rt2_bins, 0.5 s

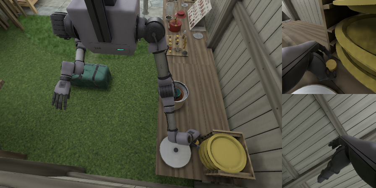R 285 -303 1094, 52 -19 -83, 84 26 47, 96, tips 15 -12 123, 26 105 124, 5 106 125, -16 106 122, -40 102 103. L 379 586 837, 25 35 -91, 86 -51 4, 34, tips 15 -13 125, 23 -79 126, 5 -44 75, -11 -40 66, -27 -37 59. Base. Camera 628 230 1867, -50 -7 -86, -11 99 -2

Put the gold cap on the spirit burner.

0 128 128 128 128 128 128 0 128 128 128 128 128 128 128 128 128 128 128 128 128 128 128 128 128 125 128 128 128 177 128 124 128 128 131 128 128 128 128 128 128 128 128 128 128 128 128 128
